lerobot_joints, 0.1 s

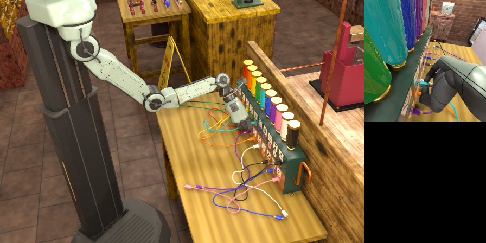R joints -60 31 64 -37 -81 118, 525 524 132, 25 40 -88, 70 -71 -12, 2, tips 21 40 127, 25 69 130, 8 54 75, -14 52 67. Torso joints 742. Base. Camera 1251 -811 1331, -52 60 -61, 78 62 -6
{"j1.pos": -60.4, "j2.pos": 30.7, "j3.pos": 64.4, "j4.pos": -36.7, "j5.pos": -81.4, "j6.pos": 117.9, "grip.pos": 2, "thumb_x.pos": 21.2, "thumb_y.pos": 40.2, "thumb_z.pos": 127.4, "index_x.pos": 24.8, "index_y.pos": 68.7, "index_z.pos": 130.3, "middle_x.pos": 8.4, "middle_y.pos": 53.8, "middle_z.pos": 75.3, "ring_x.pos": -13.9, "ring_y.pos": 52.3, "ring_z.pos": 67.2, "t1.pos": 742.3, "forward.pos": 0.0, "left.pos": 0.0, "turn_left.pos": 0.0}

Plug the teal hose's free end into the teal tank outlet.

{"j1.pos": -60.3, "j2.pos": 31.4, "j3.pos": 63.0, "j4.pos": -36.8, "j5.pos": -80.9, "j6.pos": 118.2, "grip.pos": 0, "thumb_x.pos": 22.2, "thumb_y.pos": 48.5, "thumb_z.pos": 123.8, "index_x.pos": 26.6, "index_y.pos": 59.5, "index_z.pos": 125.2, "middle_x.pos": 8.3, "middle_y.pos": 53.8, "middle_z.pos": 75.3, "ring_x.pos": -13.9, "ring_y.pos": 52.3, "ring_z.pos": 67.2, "t1.pos": 742.3, "forward.pos": 0.0, "left.pos": 0.0, "turn_left.pos": 0.0}
